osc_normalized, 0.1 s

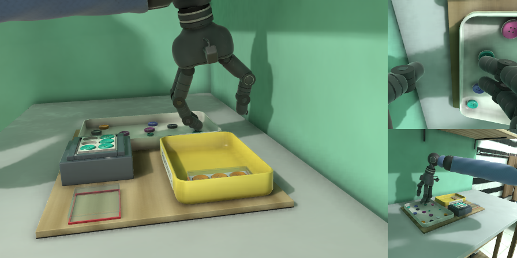R 939 -307 53, 30 6 -95, -79 57 -21, 73, tips 0 -49 177, 15 44 177, -15 48 178. Base. Camera 410 -862 219, 62 74 -25, 76 -65 -4

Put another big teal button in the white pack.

[-0.005, 0.008, 0.012, 0.000, 0.000, 0.000, 0.00, 0.000, 0.000, 0.000, 0.000, 0.007, 0.000, 0.000, 0.000, 0.000, 0.000, 0.000, 0.000]
